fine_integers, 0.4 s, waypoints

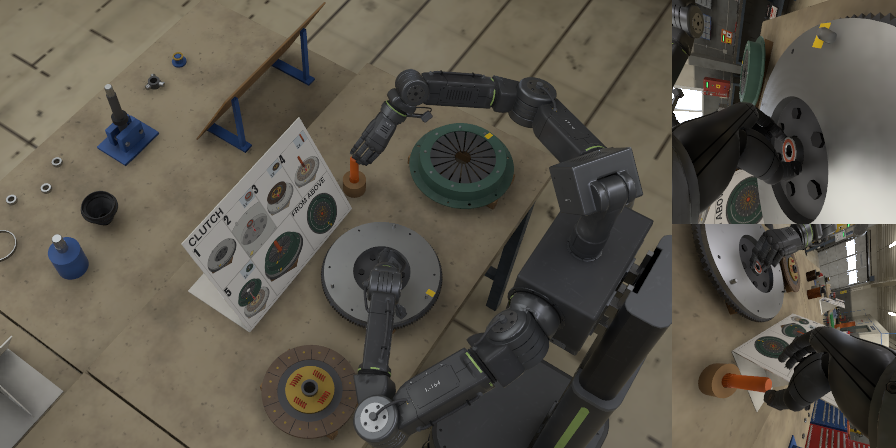R 619 -85 165, 47 13 -87, -26 97 0, 40, tips 13 13 104, 18 66 105, 3 65 105, -10 66 102, -23 68 91. L 436 116 53, 50 -4 -87, 9 100 0, 17, tips 13 -19 104, 13 -60 105, 5 -38 53, -9 -36 47, -18 -35 43. Base. Camera -35 920 1752, 32 -42 -85, -82 -58 -2
61866,-8467,16465,-3412,26105,911,3968,1262,1325,10426,1764,6560,10540,338,6545,10509,-1048,6592,10230,-2267,6785,9149,43605,11599,5319,1148,26153,-253,1702,1296,-1928,10423,1268,-6019,10537,519,-3762,5303,-888,-3595,4682,-1831,-3482,4272,0,0,0

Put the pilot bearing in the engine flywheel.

61877,-8460,16458,-3414,26104,906,3983,1271,1324,10424,1762,6593,10509,338,6595,10483,-1047,6578,10228,-2263,6831,9159,43622,11610,6379,1167,26943,-279,2006,1284,-1708,10444,1315,-6326,10548,519,-3713,5364,-907,-3616,4652,-1795,-3480,4271,-2,-9,-2
